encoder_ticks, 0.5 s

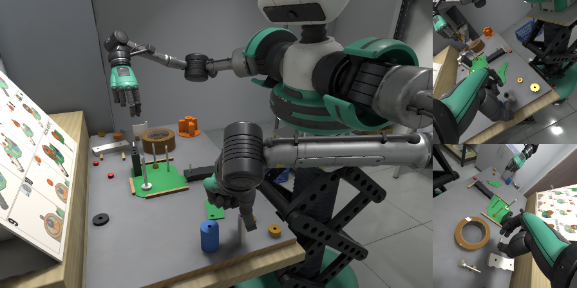R joints 77 51 -47 84 106 -95 -58, 522 -232 154, 0 0 -100, -2 100 0, 19, tips 15 30 124, 23 64 126, 6 64 126, -10 40 66, -22 39 60. L joints 118 78 -112 107 131 -79 -69, 392 269 89, -16 1 -99, 9 100 -1, 24, tips 16 -20 106, 16 -74 107, 6 -43 74, -10 -40 66, -22 -39 60. Torso joints 211. Base. Camera 587 643 440, -33 -84 -43, -93 36 -1
2923,2633,1515,3008,3259,964,1387,19,15,30,124,23,64,126,6,64,126,-10,40,66,-22,39,60,3393,2931,771,3266,3538,1150,1263,24,16,-20,106,16,-74,107,6,-43,74,-10,-40,66,-22,-39,60,211,0,0,2048

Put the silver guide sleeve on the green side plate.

2916,2642,1519,3003,3263,958,1368,18,15,30,124,23,63,126,6,64,126,-10,41,66,-22,39,60,3393,2931,771,3267,3538,1150,1263,24,16,-19,106,16,-74,107,6,-43,74,-10,-40,66,-21,-39,60,211,0,0,2048
